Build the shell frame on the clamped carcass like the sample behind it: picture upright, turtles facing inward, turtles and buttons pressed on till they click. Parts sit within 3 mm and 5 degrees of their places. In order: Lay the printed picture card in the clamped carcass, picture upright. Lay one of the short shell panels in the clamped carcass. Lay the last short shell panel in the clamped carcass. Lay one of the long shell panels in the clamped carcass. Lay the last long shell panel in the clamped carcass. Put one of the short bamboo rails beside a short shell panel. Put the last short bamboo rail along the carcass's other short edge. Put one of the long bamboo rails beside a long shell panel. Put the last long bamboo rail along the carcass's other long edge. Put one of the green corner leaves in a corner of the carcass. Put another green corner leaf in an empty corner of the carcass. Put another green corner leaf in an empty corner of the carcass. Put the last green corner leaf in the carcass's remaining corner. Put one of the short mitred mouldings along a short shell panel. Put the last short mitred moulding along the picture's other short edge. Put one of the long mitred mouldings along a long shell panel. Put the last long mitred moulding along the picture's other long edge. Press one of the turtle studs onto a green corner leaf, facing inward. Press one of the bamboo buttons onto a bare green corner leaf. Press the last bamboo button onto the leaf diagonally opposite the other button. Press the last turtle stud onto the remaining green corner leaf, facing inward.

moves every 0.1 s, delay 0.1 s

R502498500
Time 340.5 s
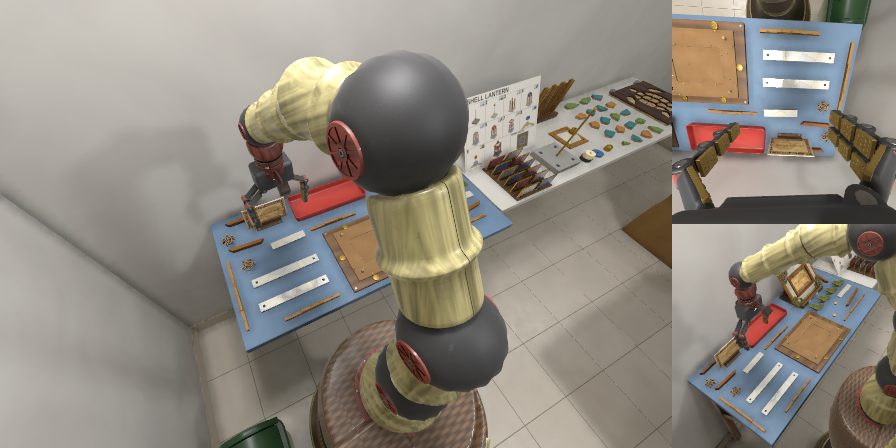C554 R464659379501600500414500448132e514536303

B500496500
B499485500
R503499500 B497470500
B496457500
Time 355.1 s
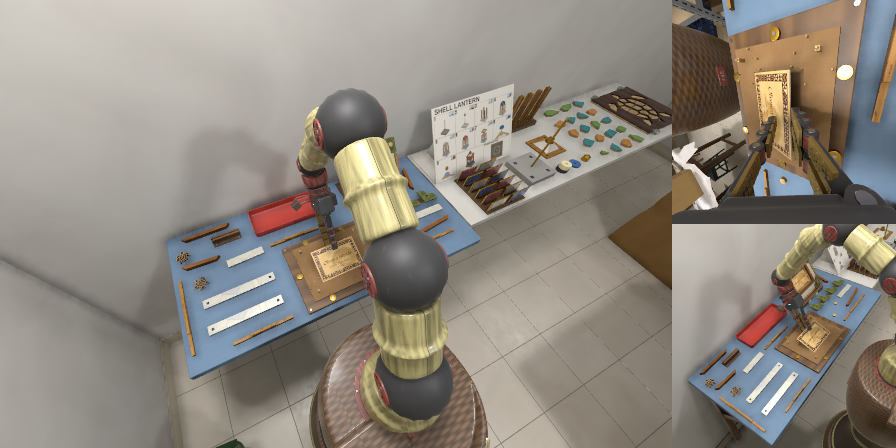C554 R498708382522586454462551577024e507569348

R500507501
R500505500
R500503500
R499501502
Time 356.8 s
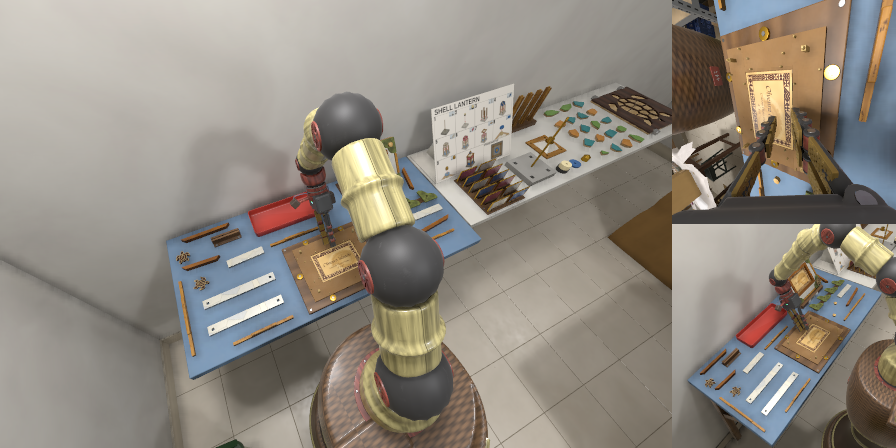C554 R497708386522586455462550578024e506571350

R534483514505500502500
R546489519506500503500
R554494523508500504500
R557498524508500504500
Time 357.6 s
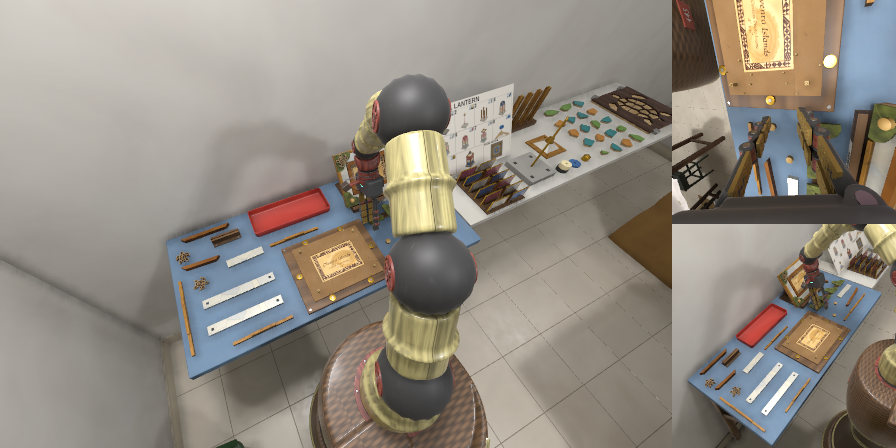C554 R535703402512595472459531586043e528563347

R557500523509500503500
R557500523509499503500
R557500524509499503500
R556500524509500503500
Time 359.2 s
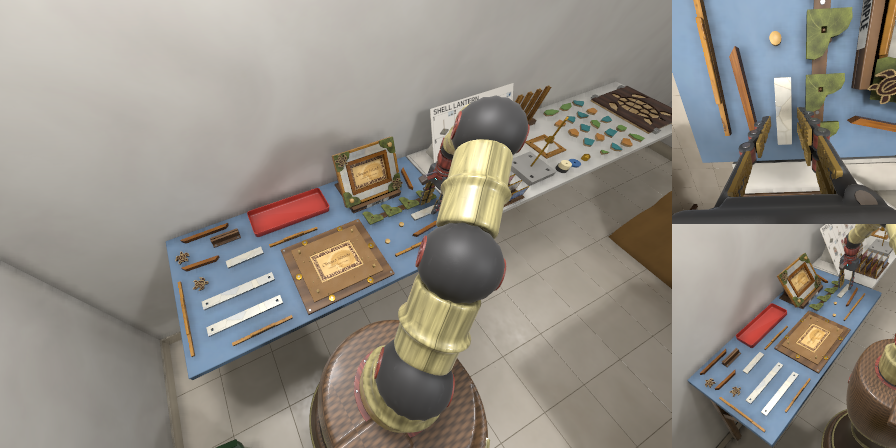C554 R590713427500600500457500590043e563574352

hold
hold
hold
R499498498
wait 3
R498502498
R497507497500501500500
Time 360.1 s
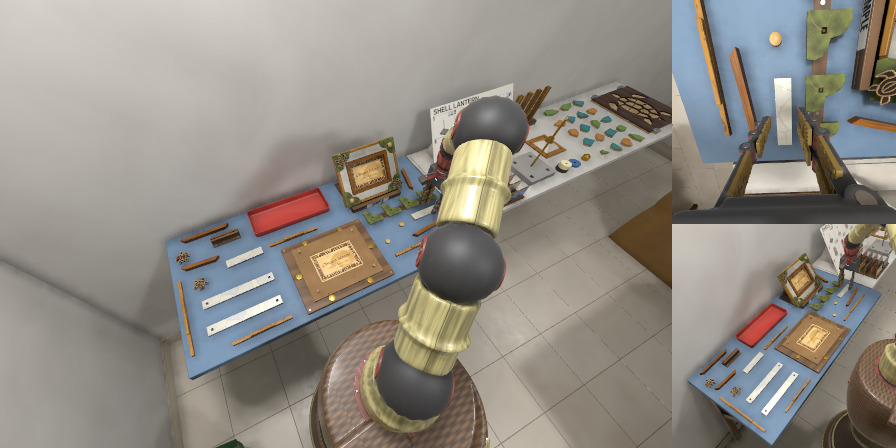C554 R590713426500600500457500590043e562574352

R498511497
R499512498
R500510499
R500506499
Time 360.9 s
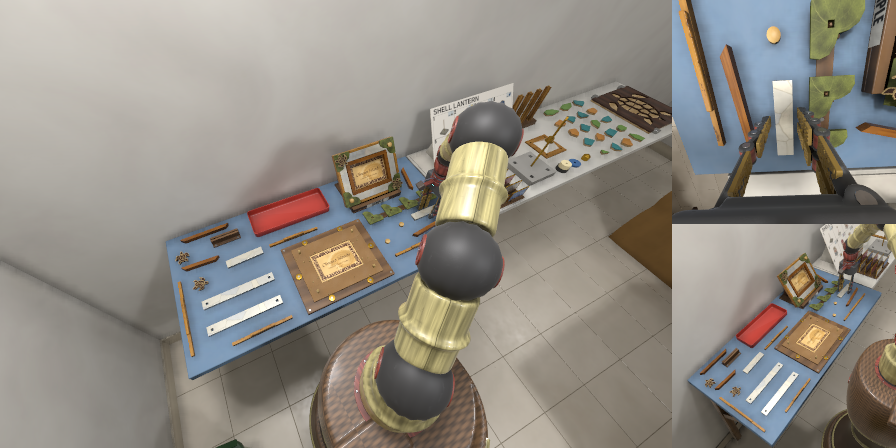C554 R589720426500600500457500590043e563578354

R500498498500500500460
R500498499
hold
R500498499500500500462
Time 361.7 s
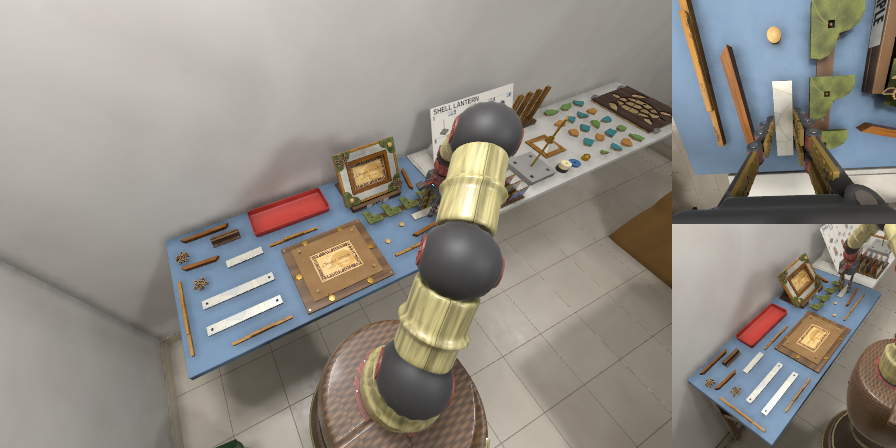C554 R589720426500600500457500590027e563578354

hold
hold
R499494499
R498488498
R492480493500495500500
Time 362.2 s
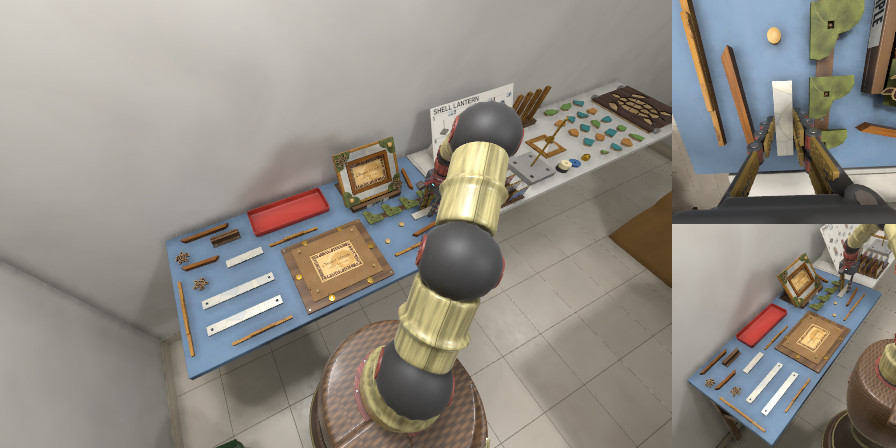C554 R589719426500600500457500590027e563577354

R483475487500488500500
R470473478500479500500
R459474472500471500500
R452479467500466500500
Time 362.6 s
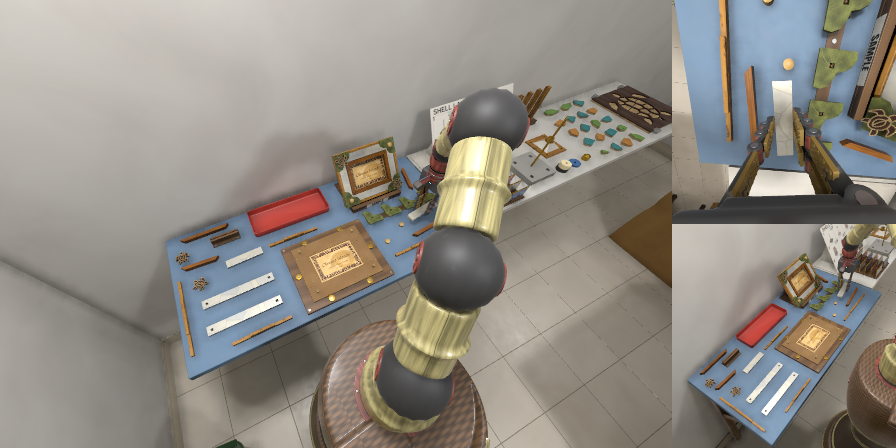C554 R580709420500600500439500579027e558569348

R449484466499465500500
R449492465499464500500
R449497465499464500500
R449500464499463501500
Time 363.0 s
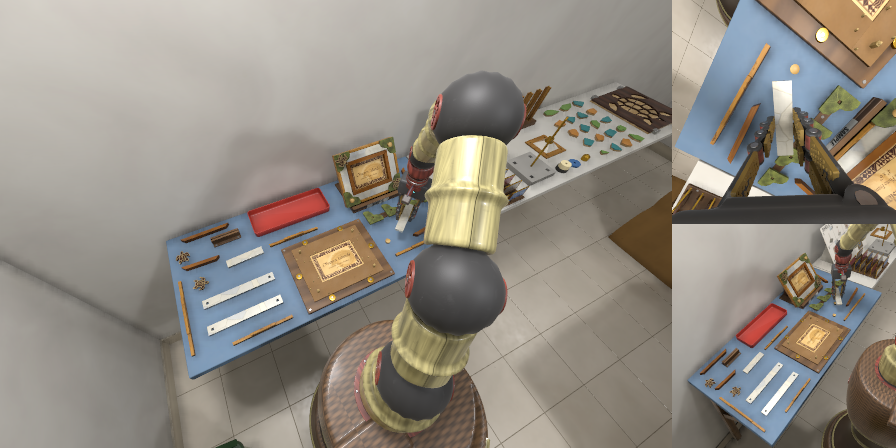C554 R560704407501600500408501539027e547557338

R448499465499463501500
R449499465500464501500
R450499466500465501500
R456502469499469501500e480493492
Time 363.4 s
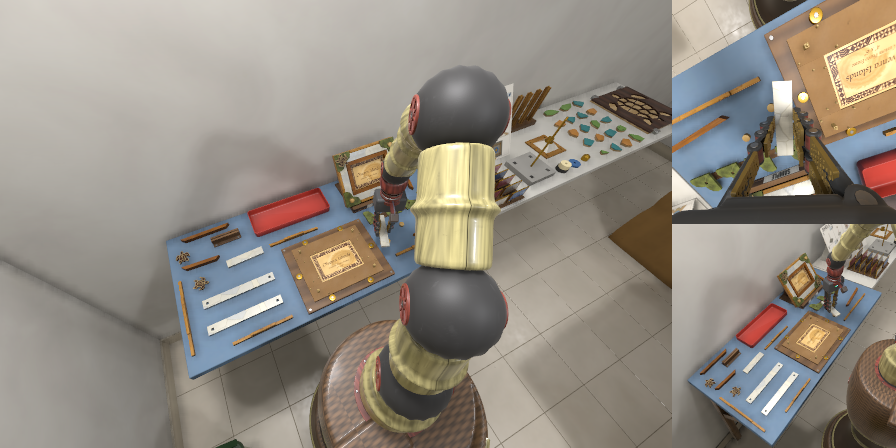C554 R539704392501600501401501488027e537552330

R465505476499475501500e483497498
R478510485500484501500
R488512492500492501500
R496509497500497501500
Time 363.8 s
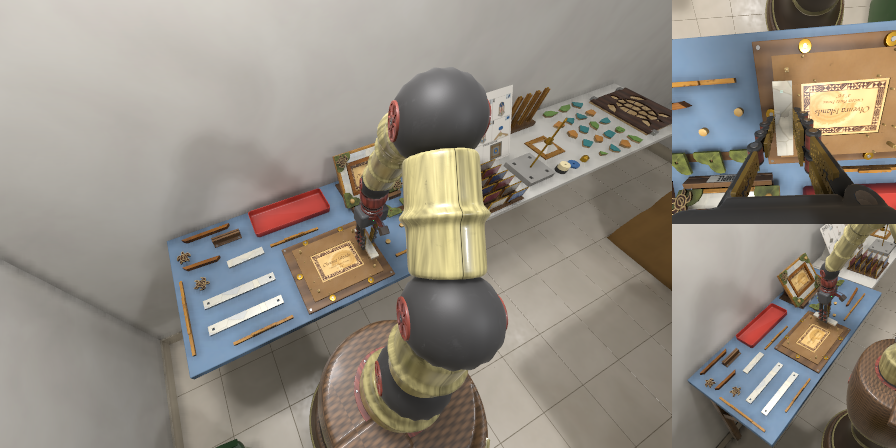C554 R527709384500600500409500458027e531551327

R499505499
R501502499500500500500
hold
hold
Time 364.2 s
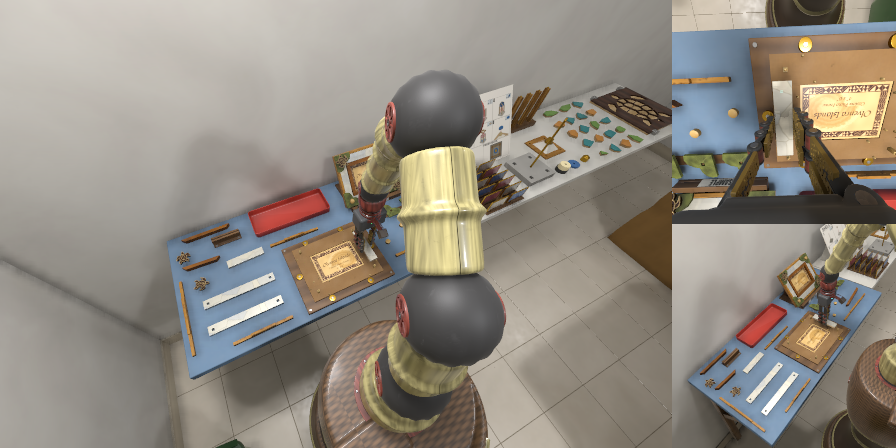C554 R526711384500600500410500456027e530552329

hold
R498502498
R496505497
R497506497
R499504498
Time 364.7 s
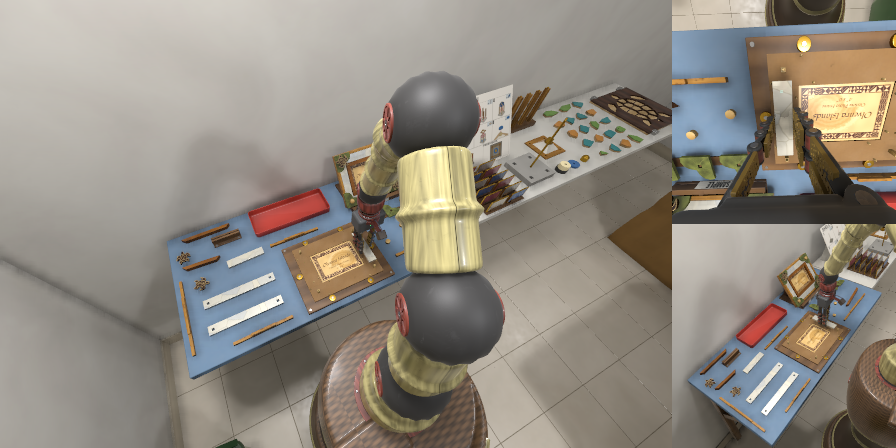C554 R525713384500600500410500456027e529553330

R500503499
R500502499
R500502499
R500502499
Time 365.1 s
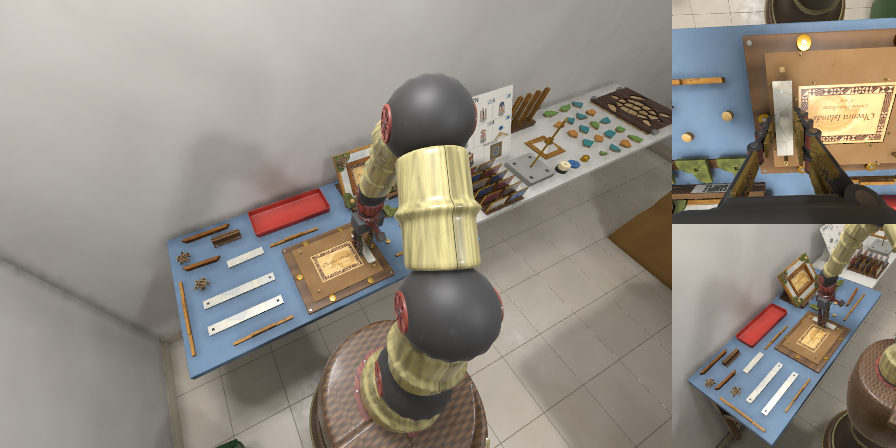C554 R525715383500600500410500456027e529554331

R500501499
R500501499
hold
hold
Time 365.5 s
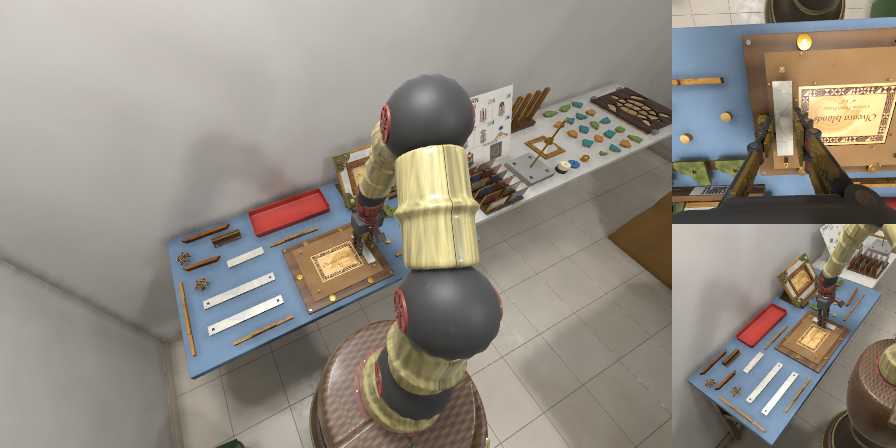C554 R525715383500600499410500456027e529555332

R500499499
R500499499500500500510
R500498499
hold
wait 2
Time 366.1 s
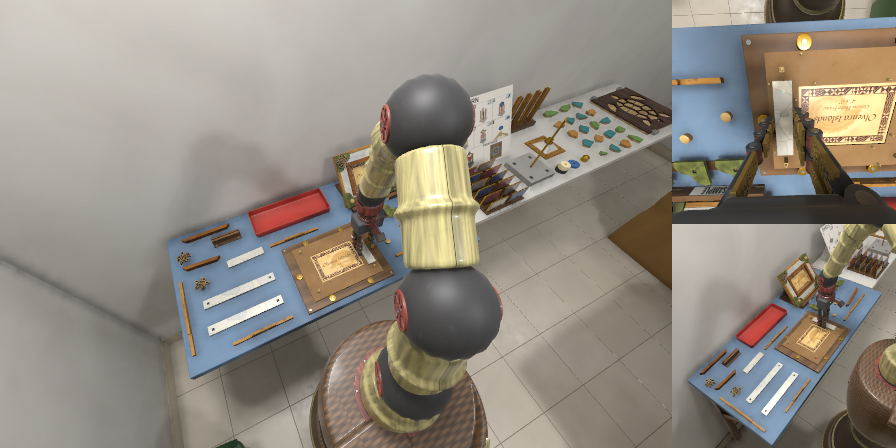C554 R525715383500600499410500456032e529555332

hold
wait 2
R500494499
R498488499
R491481498501504500500
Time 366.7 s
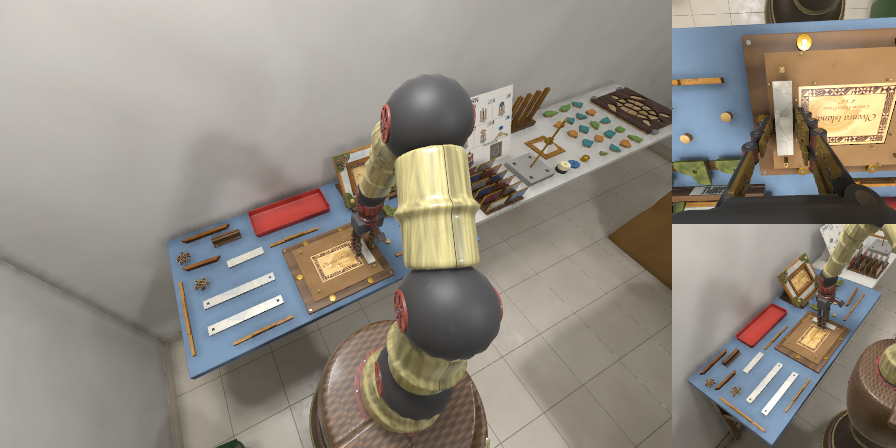C554 R525715383500600499410500456037e529555331

R480478497500509500506
R464480496500515500500
R450485496500520500500
R442492495500524500500
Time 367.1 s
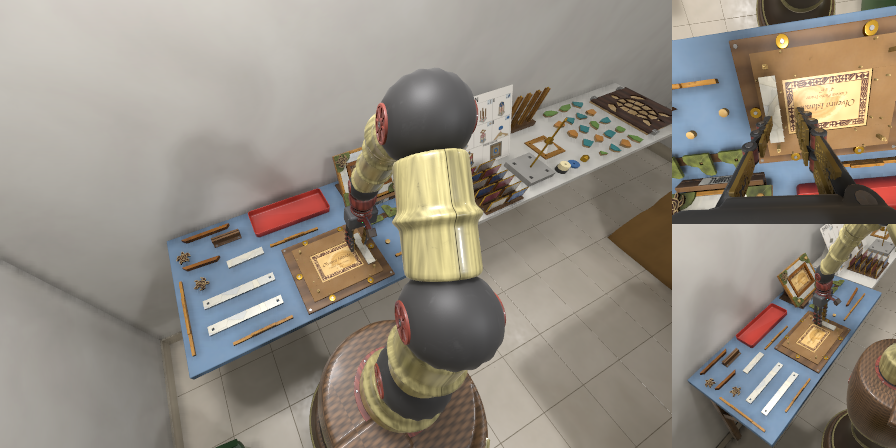C554 R517707383500600500405500467037e525550326

R439496495500526501500
R438499494499526501500
R438499495500526501500
R439499495500526501500
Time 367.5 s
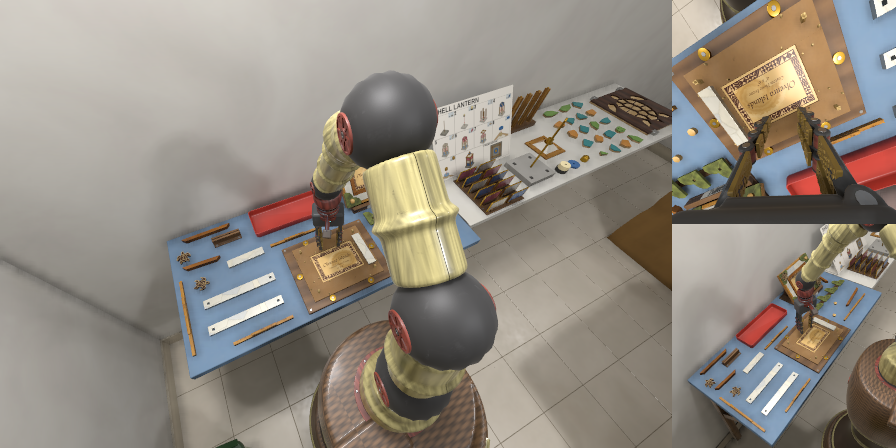C554 R493705382501600500400501503043e514551324

R439498495500526502500
R439498495500526502500
R439499495500526502500
R439499495500527501500
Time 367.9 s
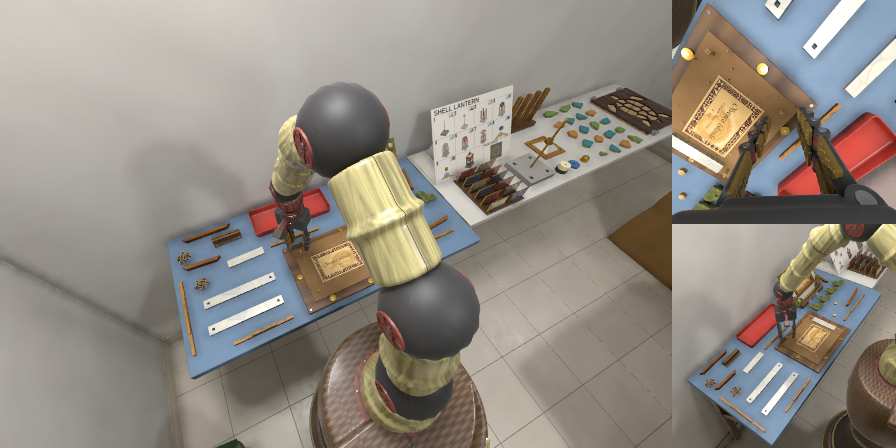C554 R468705380501600500408501539043e502554324

R439499495500527501500
R439499496500526502500
R442500496500525502500
R449503497500522502500
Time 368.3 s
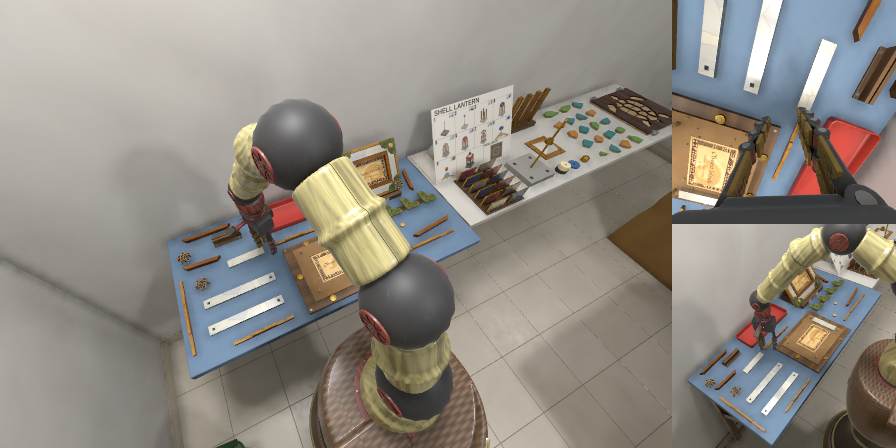C554 R442705378501600500429501571043e489559324

R459508497500518501500
R475513498500512501500
R488514499500506501500
R497513499
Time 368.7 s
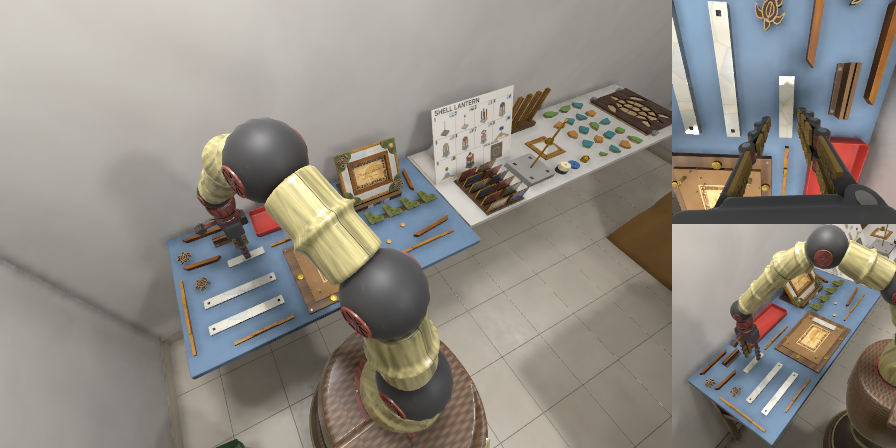C554 R425709377501600500450501587043e479565325

R500508500
R501504499500500501500
hold
hold
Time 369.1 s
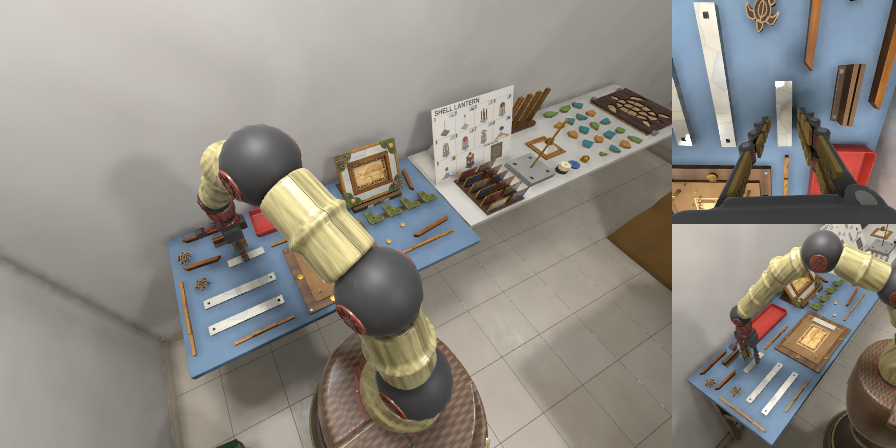C554 R424713377501600500452500587043e477568326

hold
R502498500
hold
R503498501
R504498501
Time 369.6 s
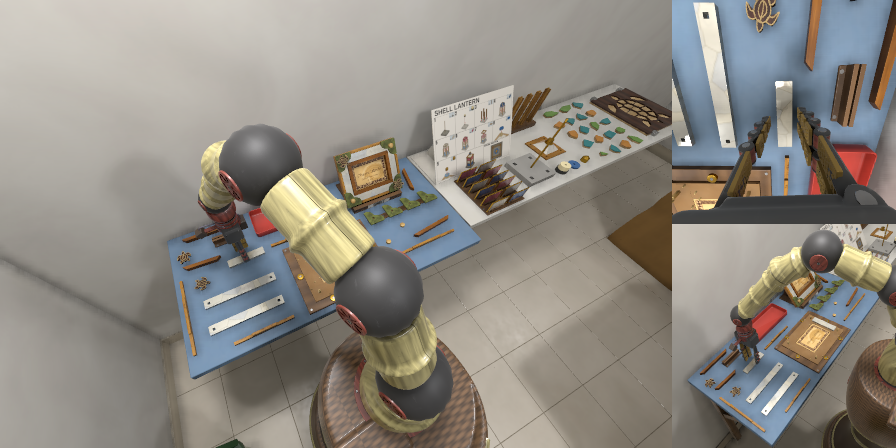C554 R424713377500600500452500587043e477568326

hold
hold
hold
R501503501500502500500
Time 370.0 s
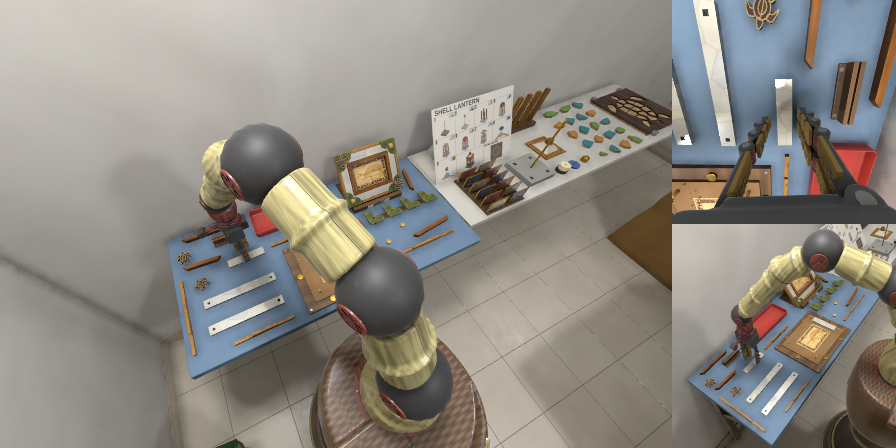C554 R424713377500600500452500587043e478568327

R502507502500503500500
R502511501
R501512500
R502510499
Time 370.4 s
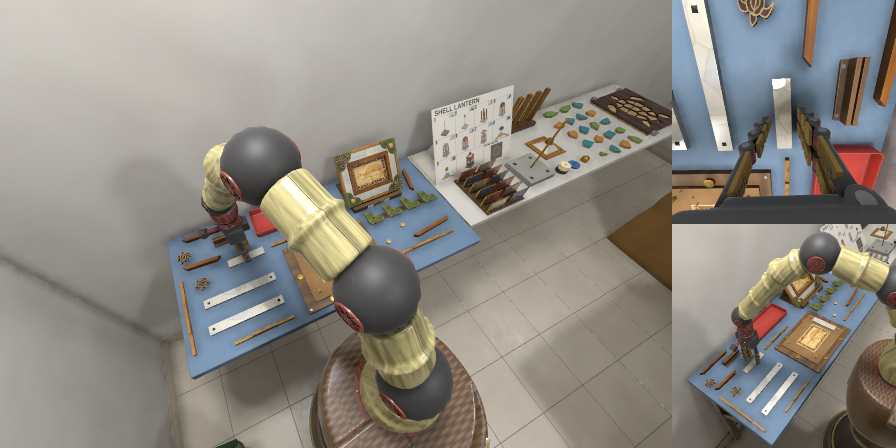C554 R424717378501600500454500589043e477570328

R502507499
hold
hold
hold
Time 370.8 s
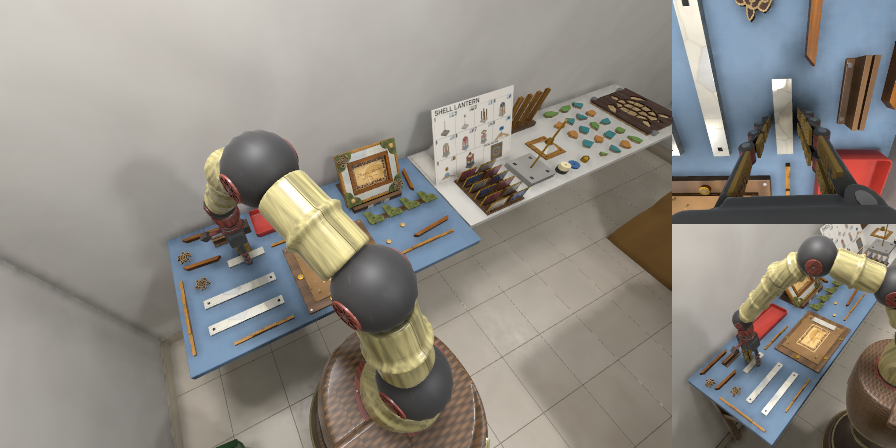C554 R425720378501600500454500589043e476572329

R501498500500500501460
R501498500500500501460
R502498500500500500460
hold
hold
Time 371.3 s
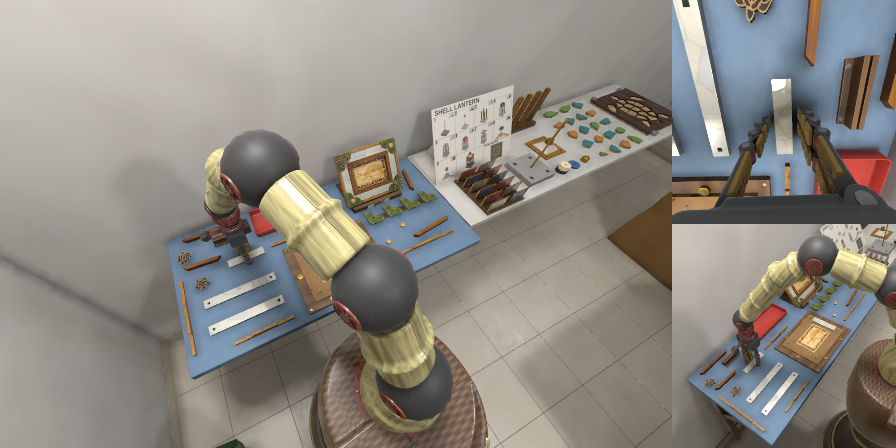C554 R425720378500600500454500589043e476572329

hold
hold
hold
R501499499500500500460
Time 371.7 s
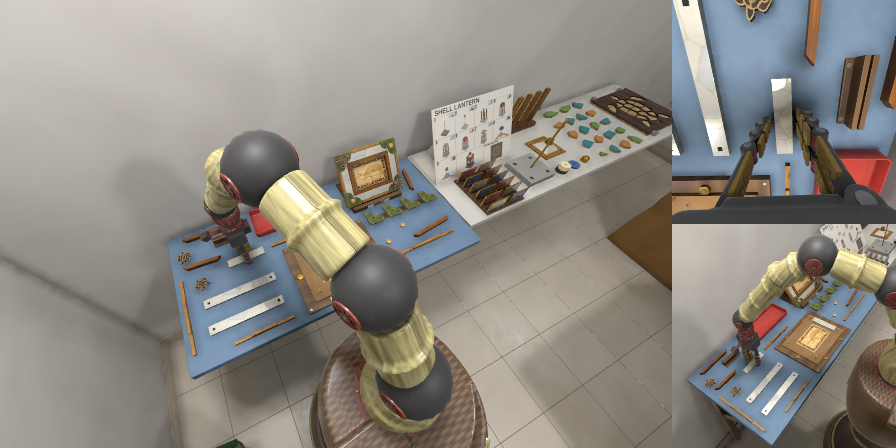C554 R425720378500600500454500589037e476572329

hold
hold
hold
hold
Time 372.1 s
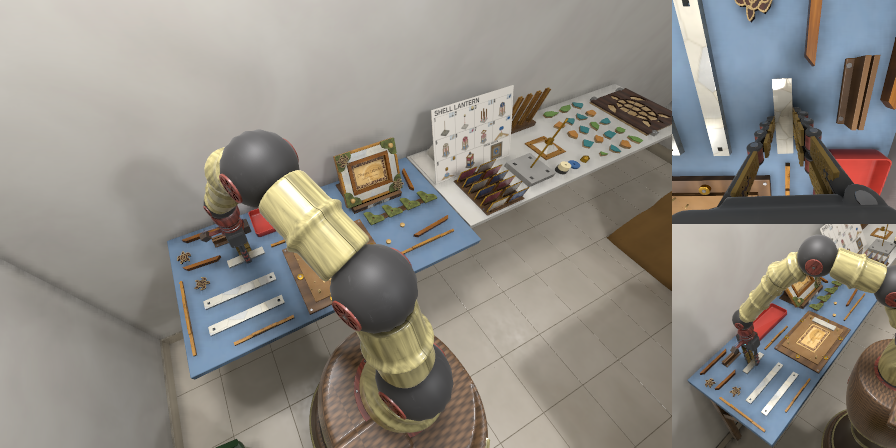C554 R424720378500600500454500589027e475572329

hold
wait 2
R501494500
R503488499500499500500
R509480498501494501500
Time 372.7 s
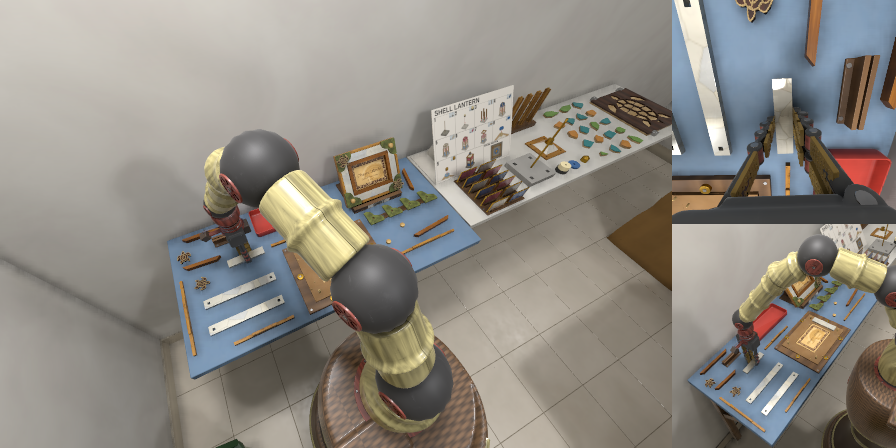C554 R425719378500600500454500589027e476572329

R519475495500487500500
R532472491500476500500
R543474488500467500500
R551479485500461500500
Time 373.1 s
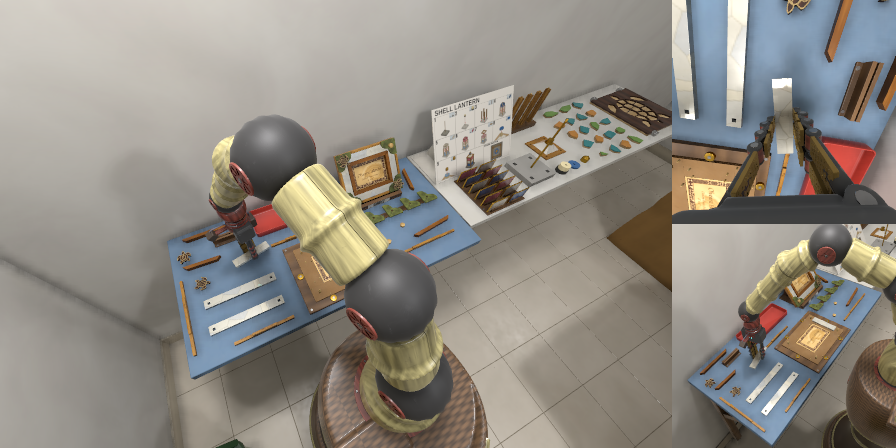C554 R434710375500600500433499574027e483564325

R554485485500458499500
R554492485500457498500
R553497485499457498500
R553499484499458498500
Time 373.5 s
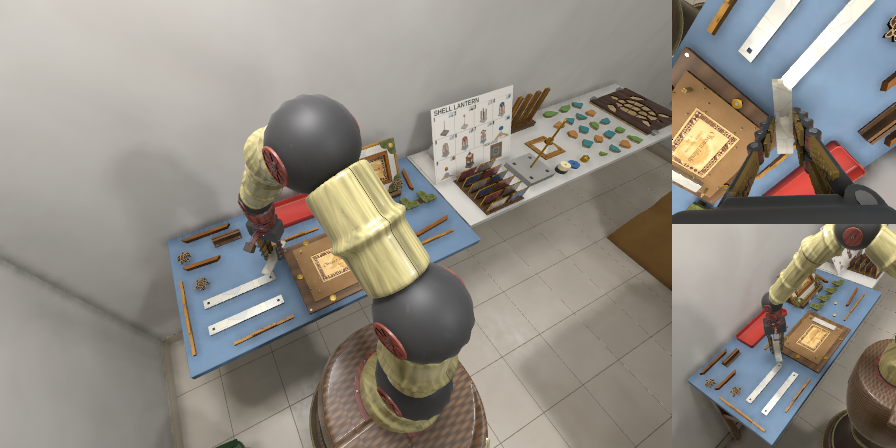C554 R455705369499600501403499524027e495554319

R552499485500459499500
R547502487500464499500
R538506489500470499500
R524509493500481499500
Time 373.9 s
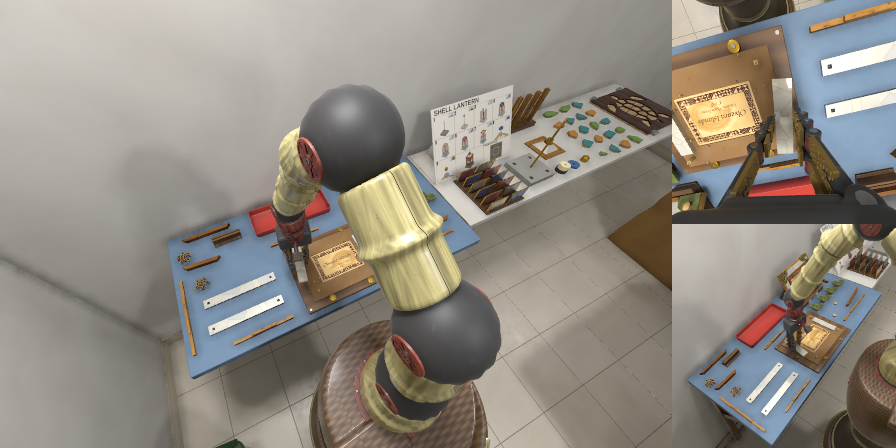C554 R474706363500600500405500469027e505549315

R512511497500490499500
R505509499
R502506499500499500500
R501502499
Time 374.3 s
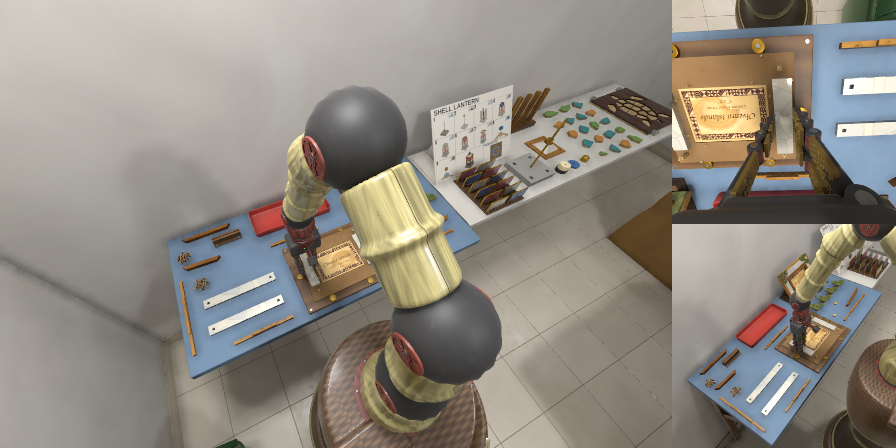C554 R479710362501600500410500457027e507550317

hold
hold
hold
hold
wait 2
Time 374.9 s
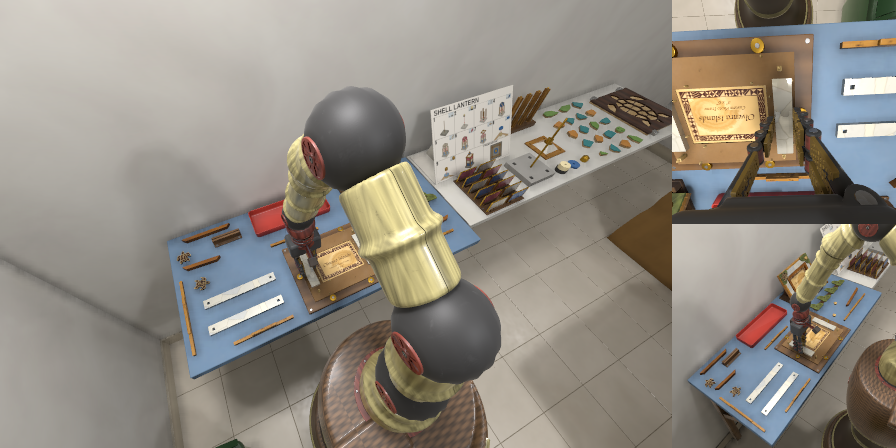C554 R479711362500600500410500457027e507551317

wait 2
R502502500
R503505501
R503506501
R502504501
R501503500
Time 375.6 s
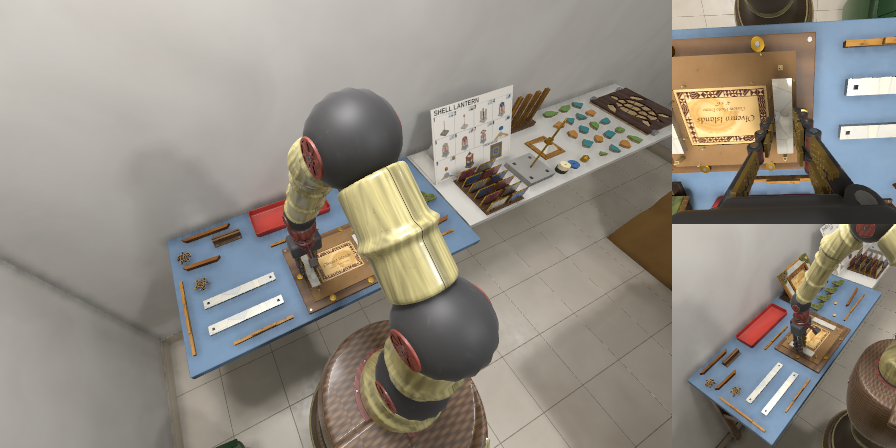C554 R479713362500600499410500457027e506552319

R501502499
R501502499
R501502500
R501501500
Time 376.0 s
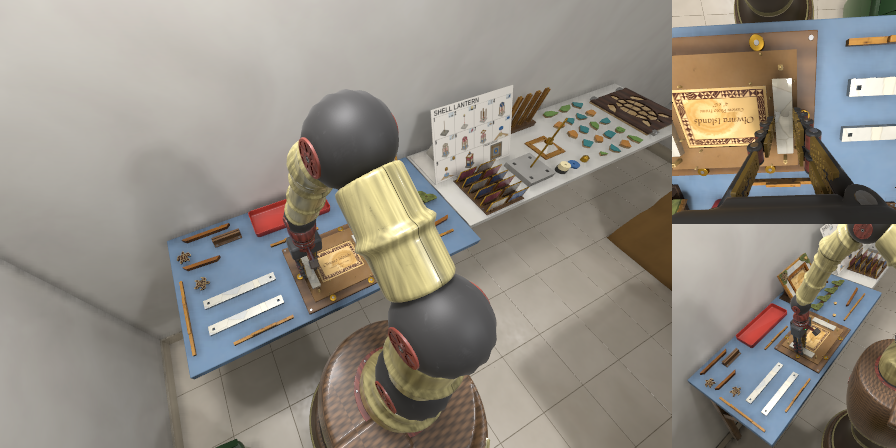C554 R479714362500600500410500457027e505553320

R501501500
hold
hold
R502500499500500500510
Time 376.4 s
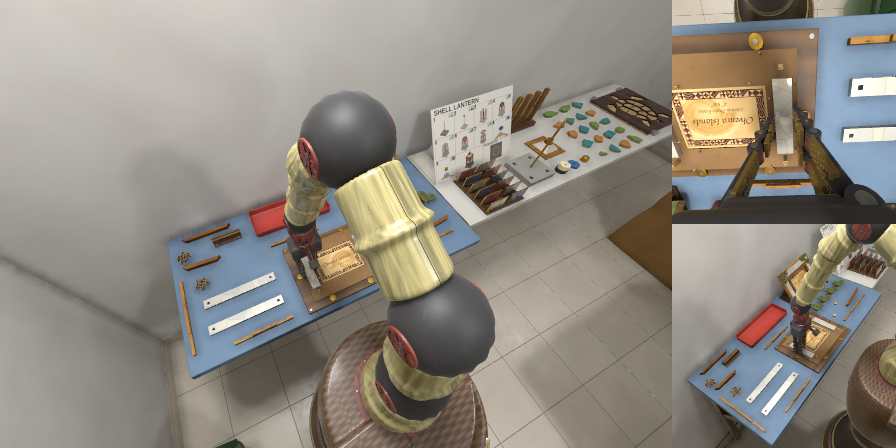C554 R479715362500600500410500457027e505553320

hold
hold
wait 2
R501499500
hold
